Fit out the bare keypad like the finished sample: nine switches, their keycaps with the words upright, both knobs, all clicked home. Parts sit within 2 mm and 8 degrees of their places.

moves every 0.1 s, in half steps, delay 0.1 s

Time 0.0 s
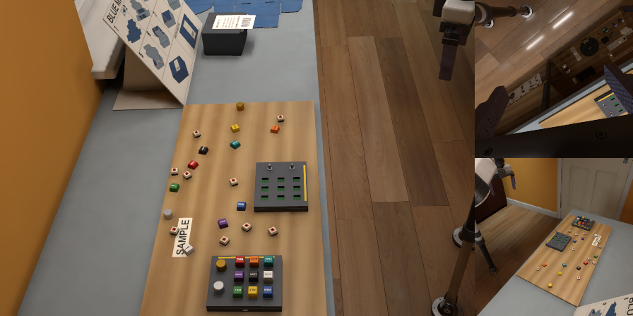C542 R584650469500600500454500411110e540606547

hold
B500501501
B500505505
B501511510
B501518515
B501523519
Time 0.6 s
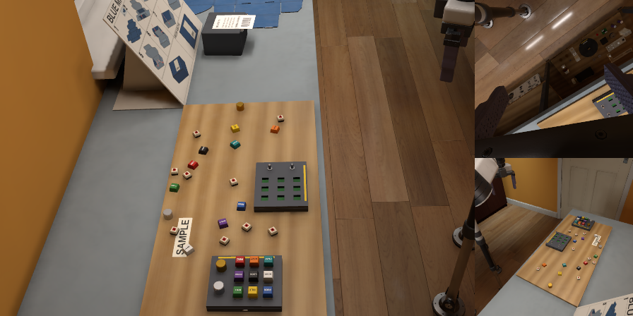C542 R584650467499600500455500411110e538606544

B501528523
B501532528
B501536531
B500540534
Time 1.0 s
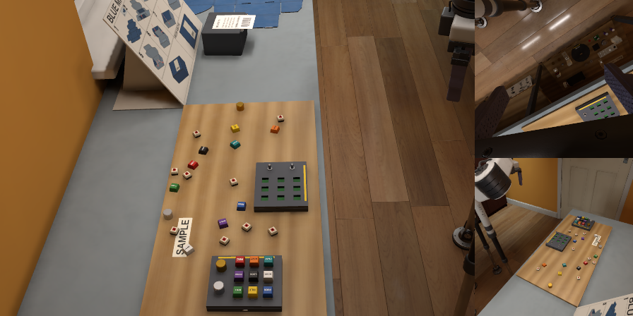C542 R583650452499600500460500408110e532606526

B501543536
B501545539
B501545540
B500546540
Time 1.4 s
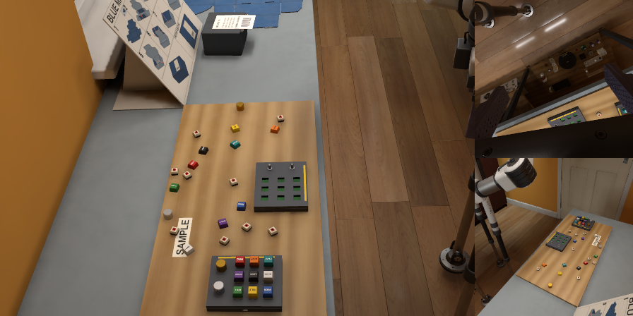C542 R582650428499600500470500405110e525606497

B500546540
B501545539
B501543537
B501541535
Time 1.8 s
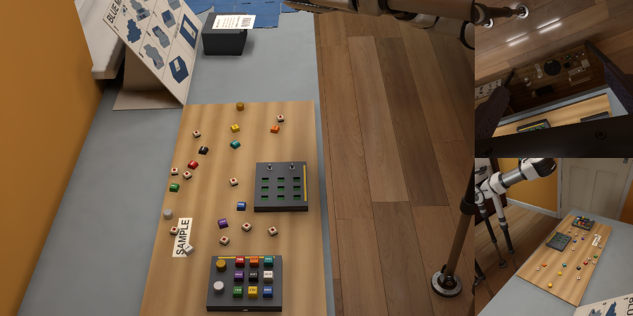C542 R585650402499600500480500402110e520606464

B501538532
B501534529
B501529526
B501524522
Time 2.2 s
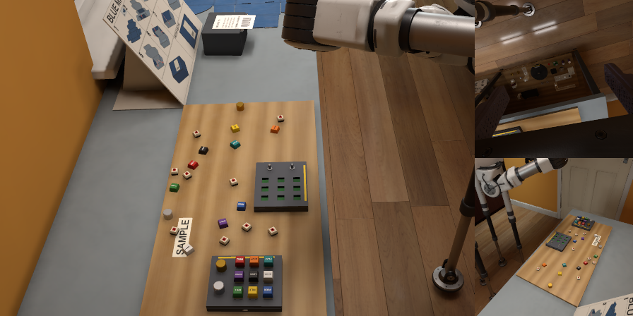C542 R589650381499600500489500401110e519606436

B501519517
B500514511
B500508506
hold
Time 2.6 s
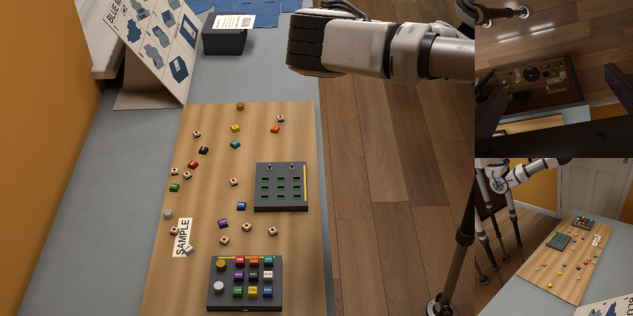C542 R592650369499600500494500400110e519606421

hold
hold
hold
hold
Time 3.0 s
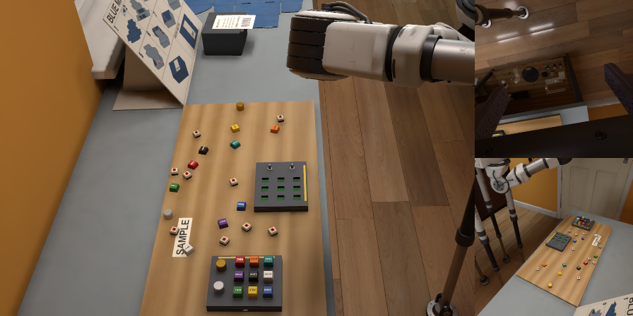C542 R592650369499600500495500400110e519606420

R482508516500506500460
R459520536500512500460
R431532560499520497460
R414538574501524498500
